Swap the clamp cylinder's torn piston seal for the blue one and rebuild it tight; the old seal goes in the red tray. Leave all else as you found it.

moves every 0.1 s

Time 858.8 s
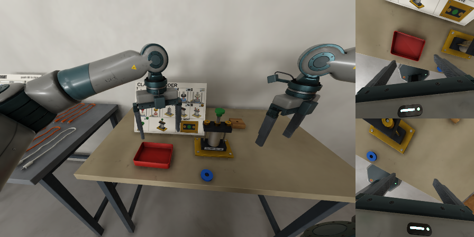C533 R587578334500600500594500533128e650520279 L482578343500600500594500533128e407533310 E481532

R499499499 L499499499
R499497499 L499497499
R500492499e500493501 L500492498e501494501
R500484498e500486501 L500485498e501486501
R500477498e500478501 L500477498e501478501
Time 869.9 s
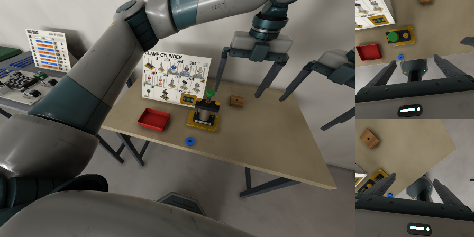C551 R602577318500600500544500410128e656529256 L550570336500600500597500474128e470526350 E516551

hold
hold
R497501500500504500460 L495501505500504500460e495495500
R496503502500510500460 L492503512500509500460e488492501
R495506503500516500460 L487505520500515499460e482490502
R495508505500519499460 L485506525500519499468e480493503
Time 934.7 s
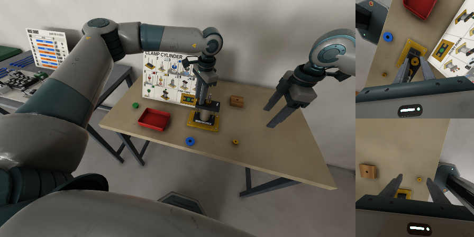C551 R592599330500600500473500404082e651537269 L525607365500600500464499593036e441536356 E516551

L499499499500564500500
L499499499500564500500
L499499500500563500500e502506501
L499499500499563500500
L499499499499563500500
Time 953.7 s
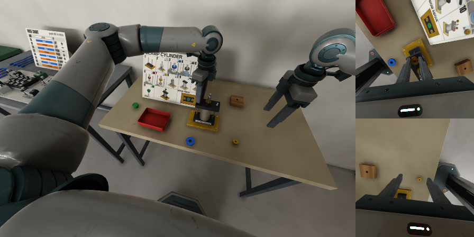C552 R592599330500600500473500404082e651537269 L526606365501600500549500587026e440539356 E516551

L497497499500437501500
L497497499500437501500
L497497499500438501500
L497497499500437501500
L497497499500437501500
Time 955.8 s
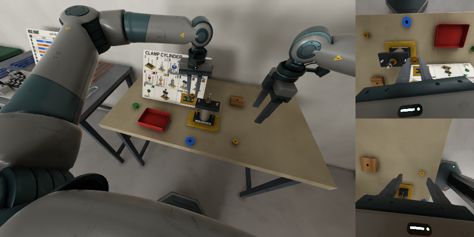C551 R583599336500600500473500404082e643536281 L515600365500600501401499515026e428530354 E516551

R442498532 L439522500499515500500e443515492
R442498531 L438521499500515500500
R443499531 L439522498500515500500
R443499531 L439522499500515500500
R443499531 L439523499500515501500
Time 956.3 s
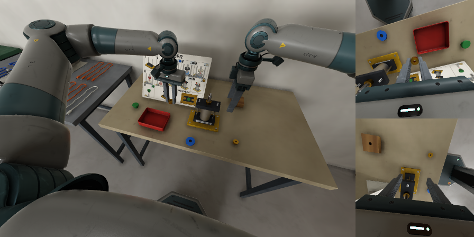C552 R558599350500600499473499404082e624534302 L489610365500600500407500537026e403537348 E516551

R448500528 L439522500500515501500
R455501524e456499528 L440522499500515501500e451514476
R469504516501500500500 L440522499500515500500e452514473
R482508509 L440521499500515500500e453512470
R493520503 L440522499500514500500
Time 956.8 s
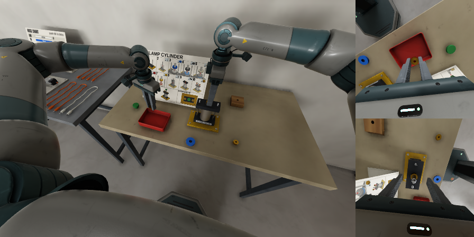C552 R537601361501600499473500404082e607534312 L460622365500600500420500560026e380544336 E516551

R499531501 L441522499500514501500
R501533500 L441522499500515501500
R501527499 L441522500500515501500
R501516499 L443523499500514500500
L448524499500512500500
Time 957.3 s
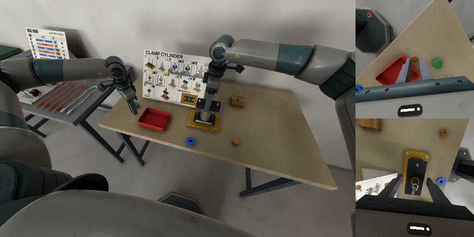C552 R536613362500600500473500404082e607541313 L433632365500600500436500576026e362550320 E516551

R501501498 L463528499500509501500
L479529499501506501500e494506493
L492524499
L498515500
L500507499
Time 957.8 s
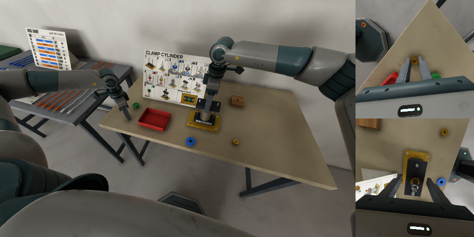C552 R537613362500600500473500404082e607542313 L423644365500600500443500582026e358553315 E516551

hold
hold
hold
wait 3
R502499499
hold
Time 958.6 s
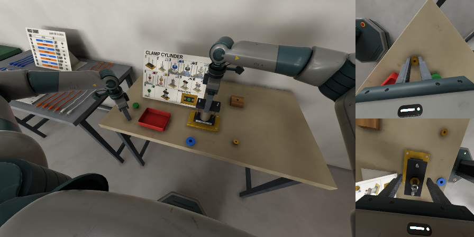C551 R537613362500600500473500404082e607542314 L423644365500600501443499582026e358553315 E516551

hold
hold
R501499498500500500460
R501499498500500500460
R501499499500500500460
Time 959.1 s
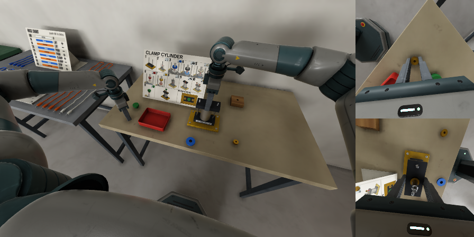C551 R537613362500600500473500404058e607542314 L423644365500600501443499582026e358553315 E516551

R501499499500500500490
R501499499500500500490
R501499499500500500490
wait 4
R501485498 L501500499500500500540
R501469498 L501500499500500500540
R500450499 L501500499500500500540
R500439498 L501497498500500500516
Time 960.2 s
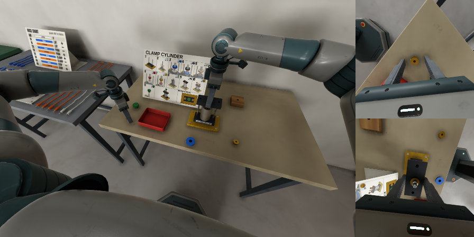C552 R537605361500600500473500404058e607537313 L423645365500600500443500582068e358553314 E516551

R502437497 L503485498
R506444497 L507472498500501500500
R516463495 L521464498500504500500
R528482493 L537464497500507500500
R542504491e530504483 L551467497500509500500
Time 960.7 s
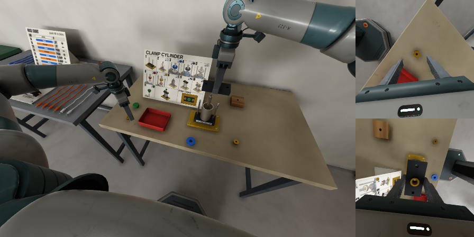C551 R542585361500600500473500404058e610526310 L429634365500600500446500584081e360550317 E516551

R551520490e537514480 L558469497500510501500
R552534489e538521479 L561471496500511500500
R548541488e536526479 L562471496500512500500e544484539
R543546489e532529481 L561472496499512500500e546483536
R541549490e529530481 L561471497500512500500e550482535
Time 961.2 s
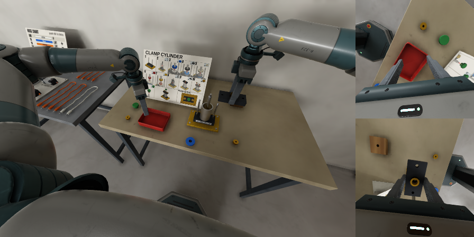C552 R563600357500600500473500404058e626535300 L455621364500600500461499592081e376544333 E516551

R540550491 L561472496500511500500e550483532
R541551491 L562472496500511500500
R541550490 L562472496500511500500
R540551490 L562472496500512499500
R538550491 L561471496500512499500
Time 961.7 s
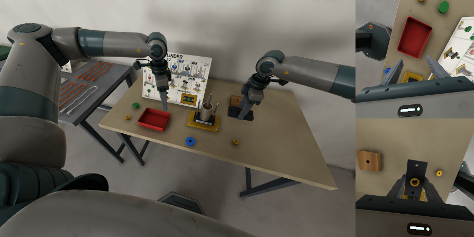C552 R580623353500600500473500404058e637548290 L482609363499600500478500598081e399536346 E516551

R535550492 L560472496500512499500e557482517
R525546494 L560472496500511500500e561483515
R515539496 L561472496500511500500e562484512
R505527497 L561472496500511500500e562487509
R501517498 L559473496500512499500e560486505
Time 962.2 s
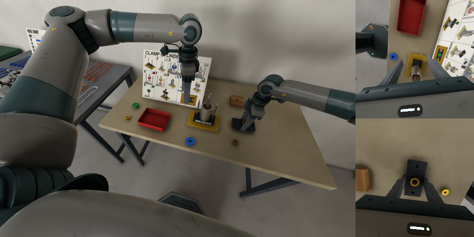C552 R591643351500600499473499404058e641559285 L509597362499600500496500600081e425529353 E516551

L559476497501513499500
R499501499 L557483497501513499500
L549502497501514499500
L538522498500514499500
L523543499500513499500
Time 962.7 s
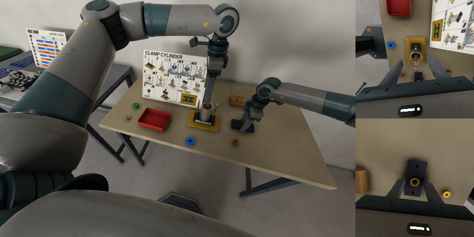C551 R590645351500600500473500404058e641560286 L533594362500600500516500599081e448527354 E516551

L510555499500511499500
L502561499501507499500
L499558499
L499547499
L499534499
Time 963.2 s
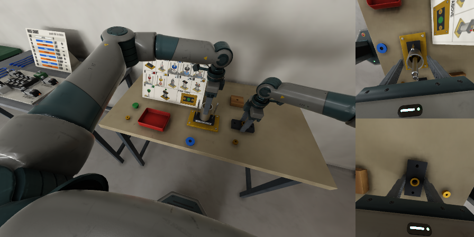C552 R591645351500600500473500404058e641560285 L536619362500600500526500596081e452542356 E516551

L499518499500500500500
hold
hold
hold
L499499499500500500460
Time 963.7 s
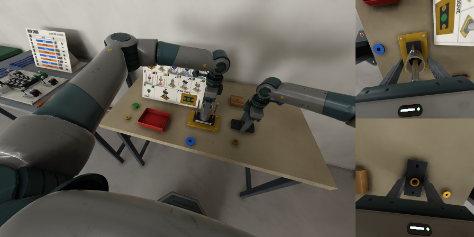C551 R591645351500600500473500404058e641560285 L536623362500600500526500596081e452545356 E516551

L499499499500500500460
L499499499500500500460
L499499499500500500490
L499499499500500500490
L499499499500500500490
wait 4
R499501499500500500524 L499486499
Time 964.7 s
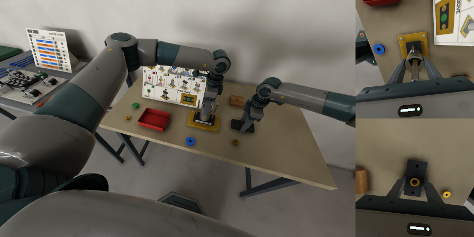C552 R591645351500600500473500404059e641560285 L536623362500600500526500596056e452545356 E516551

L499471500
L499453500e499471497
L498442499
L499436499
L499434499
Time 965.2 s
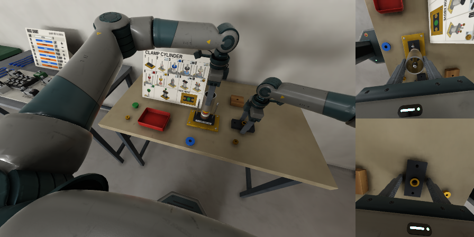C552 R591645351500600500473500404082e641560285 L536601362500600500526500596056e451533355 E516551

L499435499
L499436499
L497442499
L493452500
L482470502
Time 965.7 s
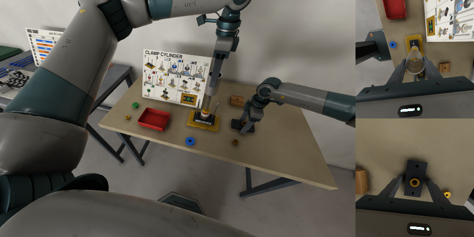C552 R591645351500600500473500404082e641560285 L536577362500600500527500596056e451519351 E516551

L471488504
L457505506
L448515507
L441521508e445515503
L440522508e443515500
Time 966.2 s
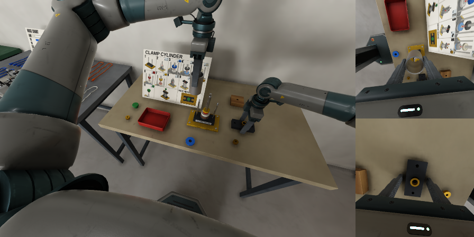C552 R591645351500600500473500404082e641560285 L515580365500600500526500596056e434521352 E516551

L440521507
L440522507500500500500
L440522507
L440522508
L440522508
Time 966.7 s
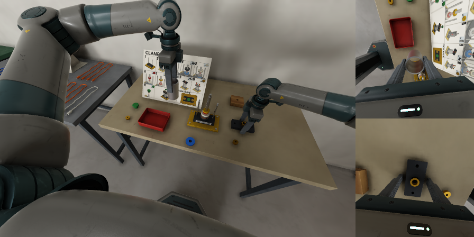C552 R591646351500600500473500404082e642560285 L489591368501600500527500596056e408529349 E516551

R500496499 L441522508e452517484
R500484499 L441521508e452516481
R499471499 L441521507e454515479
R493462500501500503500 L441521507
R486463501502500507500 L440521507
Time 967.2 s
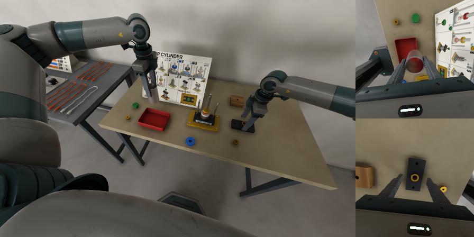C552 R590636351498600500473500404082e642556285 L463601372501600500527500596056e386536339 E516551

R477471503504500513500 L440522508
R470478505505500517500 L441522508
R465482505506500520500e506508491 L442522508
R462482505506500522500e506508491 L442521508
R461482505507500523500e506512491 L442521508e471509474
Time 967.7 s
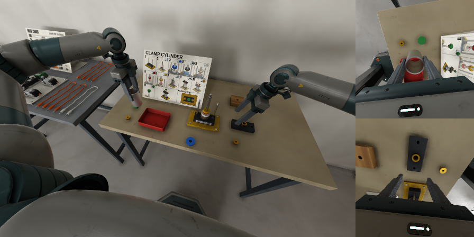C552 R577627353475597507473500404082e646557281 L439610376500600500527500596056e369544327 E516551

R461482506507500523500 L441521508
R461481506507500523500 L441521507
R461481506507500523500 L442522507
R462480505507500522500 L445523507
R464481505506500521500 L451524506
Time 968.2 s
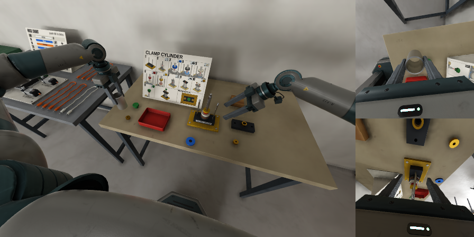C551 R560619356444581516473500404082e648564277 L413621379501600500527500596056e357548314 E516551

R465488505505500519500 L465527504
R465498506504500515500 L479528502
R465512507503500509500 L492523500
R465521508502500505500 L498515500
R472523507 L501506499
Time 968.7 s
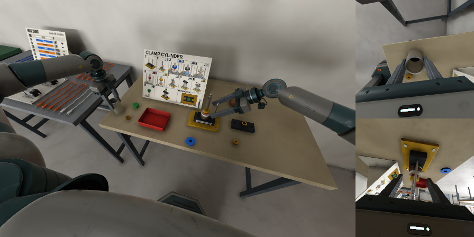C551 R544620360429568520473500404082e644574279 L403632381500600500527500596056e355552311 E516551

R480518504
R490509502e493503508 L501500498
hold
hold
hold
hold
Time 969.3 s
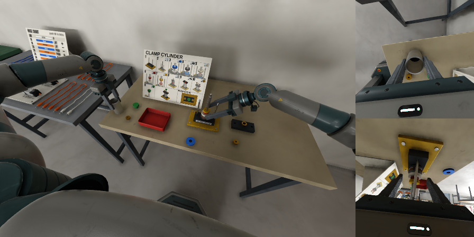C551 R538625361429567520473500404082e641576282 L403633381500600500527500596056e355552311 E516551

L501500499500500500524
hold
hold
hold
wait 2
L501497498
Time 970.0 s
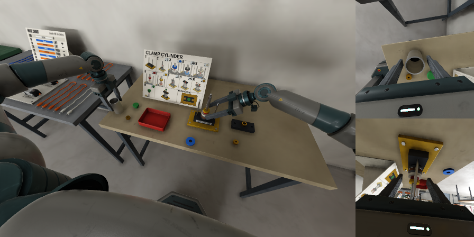C551 R538625361429567520473500404082e641576282 L403633381500600500527500596080e355552311 E516551

L501485498
L501472499
L504459499
L509455497500500499500e503486503
L524461495
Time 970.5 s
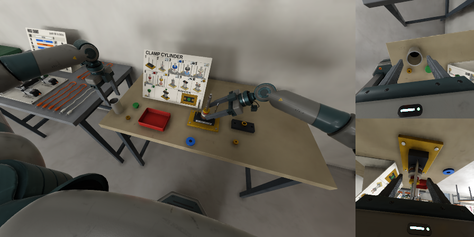C551 R538625361429567520473500404082e641576282 L405619381501600501526499596080e355549311 E516551

L539470493499500498500
L552480491499500498500
L559483491499500497500
L562485490499500496500
L563486489498500496500e527492529
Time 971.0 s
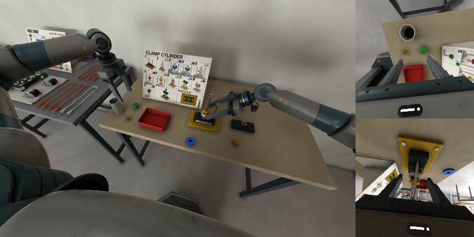C552 R538625361429567520473500404082e641576282 L428611377505600499526499596080e361546319 E516551

L563486488498500496500e529490529
L563485488499500496500
L563485489499500496500
L563485489499500496500
L563486489499501496500
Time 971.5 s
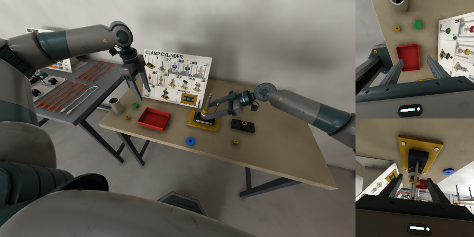C551 R538624361429567520473500404082e641576282 L456604373510599497526500596080e374541331 E516551

L563486489499501496500
L562486489499500496500e540492526
L562485490499500496500e543489525
L562485490499500496500e543490523
L563486489499500496500e546491522
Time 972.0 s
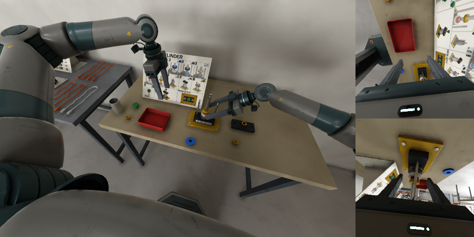C551 R538625361429567520473500404082e641576282 L484599369515599496527500596080e392537343 E516551

L563486489499500496500
R500499499 L563485489499500496500
L562485489500500496500
L562485490500500496500
L562486489499500496500
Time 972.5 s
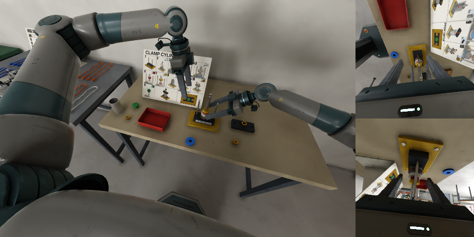C552 R538625361429567520473500404082e641576282 L512592366520598494527500596080e413534351 E516551

L561487490499500496500e552494510
L556491490499500496500e547494507
L548498491500500496500e539498505
L535512492e530510505
R498500499 L523524494e522518505
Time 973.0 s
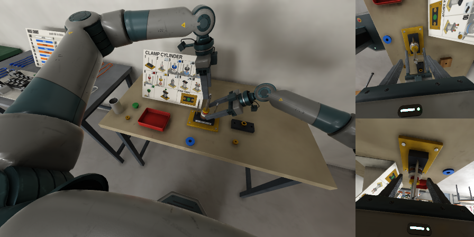C551 R538625361428567520473500404082e640576282 L534593362524597493527500596080e432532355 E516551

R495503500 L513527496e514519504
R491506502 L507522498e506512502
R490507502 L503512498e503507501
R490506502
R494504500
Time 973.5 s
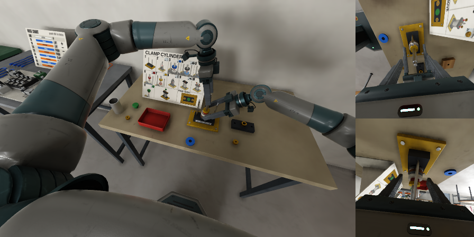C552 R535628362428567520473500404082e639577284 L537600361525597493527500596080e436537355 E516551

L499499499
R499500499
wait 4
R498499499
hold
hold
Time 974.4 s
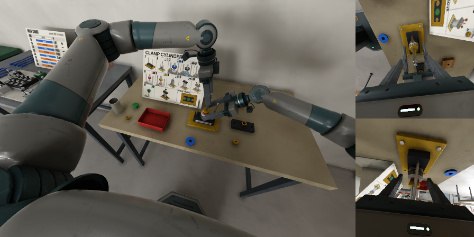C552 R534628362428567520473500404082e638578284 L537600361525597493527500596080e435537355 E516551

hold
R499498499500500500460 L499499499500500500460
R499498499500500500460 L499499499500500500460
R499499500500500500460 L499499499500500500460
R499500500500500500460 L499499499500500500460
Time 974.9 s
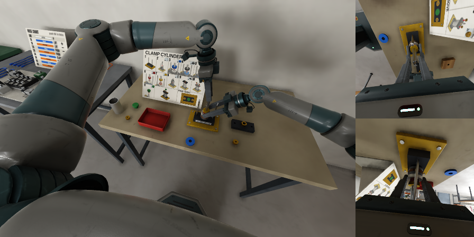C552 R534628362428567520473500404047e638578284 L537600361525597493527500596025e435537355 E516551

R499500500500500500490
R499500499500500499490
R499500499500500499490
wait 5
R499499499
R499496499
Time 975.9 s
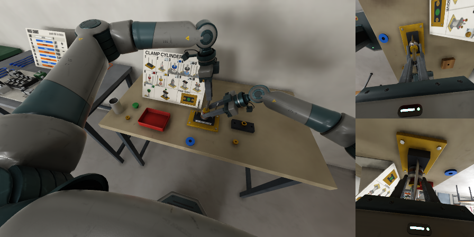C552 R534628362429567520473500404047e638577285 L537600361525597493527500596015e435537355 E516551

R499492499
R499489499
R499485500
R499488499
R499489499
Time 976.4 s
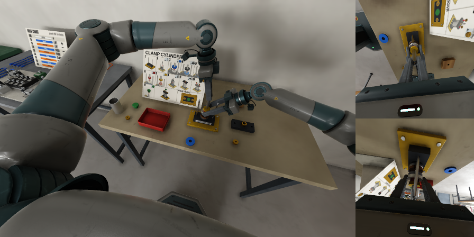C552 R534625362429567520473500404047e638575285 L537600361525597493527500596015e435537355 E516551

R499492499
hold
hold
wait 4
L500499498
hold
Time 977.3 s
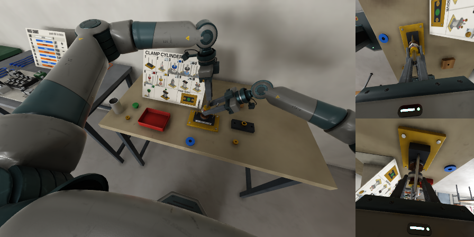C552 R534622362429567520473500404047e639575285 L537600361525597493527500596015e436537355 E516551

hold
L500499498500500499540
L499500499500500499540
L499500499500500499540
L499499499500500500512
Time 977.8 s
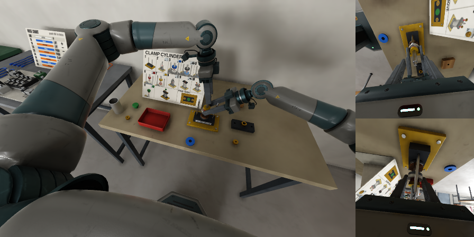C552 R534622362429567520473500404047e639575285 L537600361525597494527499596064e435537355 E516551

hold
hold
hold
hold
L494499501499500499500
L484499503499500497500
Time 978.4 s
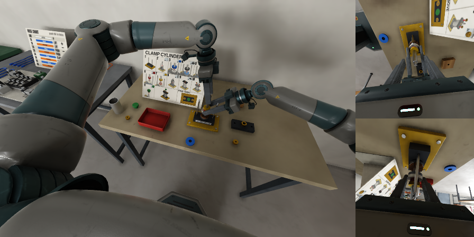C552 R534622362429567520473500404047e638575285 L536600362525597493527500596064e435537355 E516551

L472499507499500495500
L461499510498500493500
R499491499 L457499512498500493500
R499479499 L459499511498500493500
R500462499 L470498507498500495500
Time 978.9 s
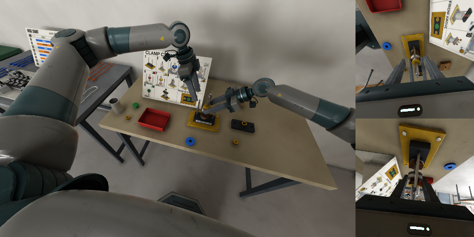C552 R534618362429567520473500404047e639573285 L520600366535593491527499596064e416542353 E516551

R500449499 L483499503
R500439499
R500436499e500467507
R500438498e500468505 L505503498
R501442497e499470505 L512510495
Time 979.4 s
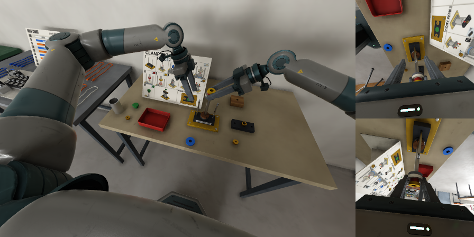C552 R535593362429567520473500404047e640561287 L518601367536593490527500596064e411544352 E516551

R508453493e505478496 L521519492
R519470488e512488486 L529529490
R533485481e519497475 L533535490
R544498474e526504463 L532541489
R552504470 L526542491
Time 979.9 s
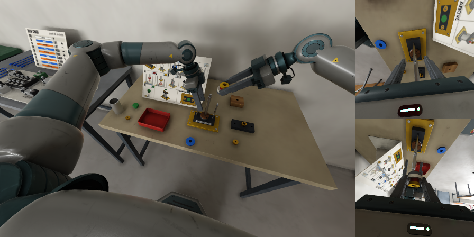C552 R547583355429567520473500404047e646555279 L531615363536593490527501596064e422550354 E516551

R554505468 L519538493
R554506468 L512531495
R553507468 L508522496
R553507469 L504513498
R551507470
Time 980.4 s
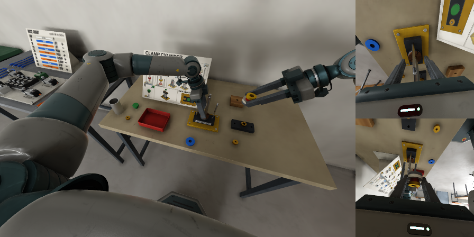C551 R571587342429567520473500404047e658558257 L536627362536593490527500596064e427558355 E516551

R545505474 L500501499
R534504479
R521502486
R509501493
R502499498
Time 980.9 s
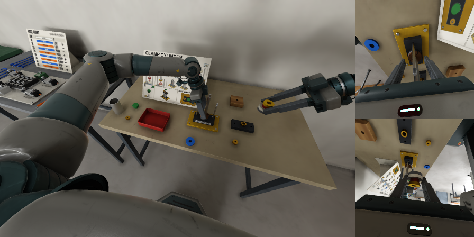C551 R584589335429567520473500404047e662559244 L536627362536593490527500596064e427558356 E516551

hold
hold
hold
L501504498
L503509498
L504512497
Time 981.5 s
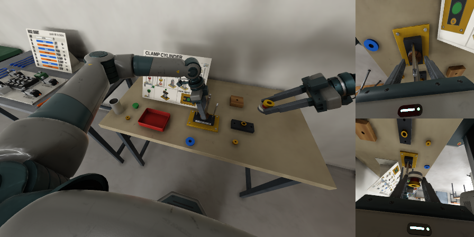C551 R584588335429567520473500404047e662559244 L536628362536593490527500596064e428559356 E516551

R499499499 L504510498
L502507498
L500503499
hold
hold
hold
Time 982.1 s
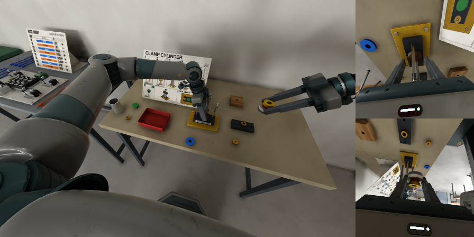C551 R584588335429567520473500404047e662559244 L538632361536593490527500596064e430561356 E516551

hold
L499499499500500500460
L499499499500500500460
L499499499500500500460
L498499499500500500490
L498499499500500500490
L498499499500500500490
L499491499
